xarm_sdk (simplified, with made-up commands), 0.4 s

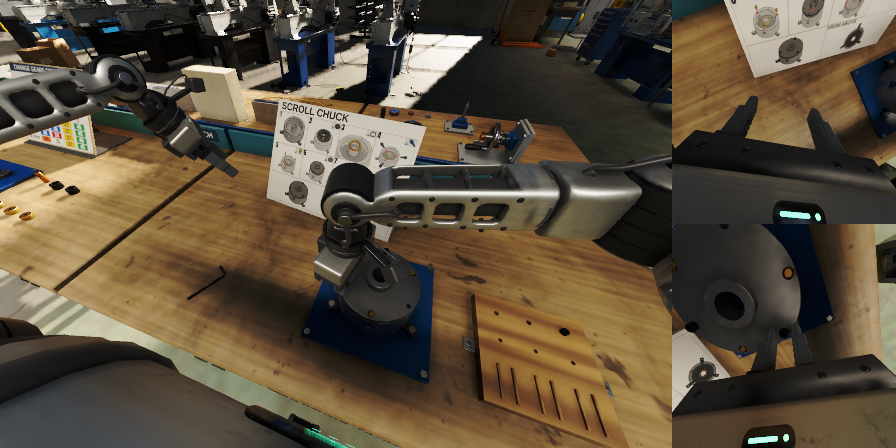R 317 77 110, 0 0 -100, -97 23 0, 21. L 468 415 208, 40 -30 -86, -61 -80 0, 70. Base. Head 19 47. Camera 115 26 492, 65 22 -73, 32 -95 0
right.set_servo_cartesian([317.4, 77.0, 110.5, 179.8, 0.0, -103.4])
right.set_gripper_position(163)
left.set_servo_cartesian([468.3, 415.0, 208.4, -179.8, -30.2, -37.4])
left.set_gripper_position(541)
base.move(0.0, 0.0, 0.0)
head.move(18.7, 47.0)

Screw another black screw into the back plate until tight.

right.set_servo_cartesian([317.6, 77.1, 110.4, 179.8, 0.0, -103.3])
right.set_gripper_position(0)
base.move(0.2, 0.1, 0.0)
head.move(18.7, 46.9)
